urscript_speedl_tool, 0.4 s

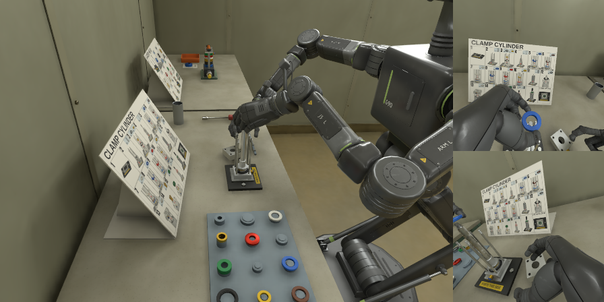R 86 531 977, 7 53 -84, -100 0 -8, 60, tips 15 9 124, 24 84 125, 6 84 125, -10 40 66, -22 39 59. L 65 398 817, -19 74 64, 96 0 28, 22, tips 15 -20 125, 15 -71 126, 7 -44 71, -10 -41 63, -21 -40 57. Base. Camera 614, 1 53 85, 100 -2 0

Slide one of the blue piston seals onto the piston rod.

speedl(in_tool([0.000, 0.000, 0.000, 0.00, 0.00, 0.00]), a=5) # right
rq_move(97) # right
set_thumb([0.000, 0.000, 0.000]) # right
set_index([0.000, 0.000, 0.000]) # right
set_middle([0.000, 0.000, 0.000]) # right
set_ring([0.000, 0.000, 0.000]) # right
set_little([0.000, 0.000, 0.000]) # right
speedl(in_tool([-0.001, 0.001, 0.003, 0.00, 0.00, 0.00]), a=5) # left
rq_move(206) # left
set_thumb([0.000, 0.004, -0.002]) # left
set_index([0.002, -0.003, -0.001]) # left
set_middle([0.000, 0.000, 0.003]) # left
set_ring([0.000, 0.000, 0.003]) # left
set_little([-0.001, 0.003, 0.002]) # left
set_base([0.000, 0.000, 0.000])
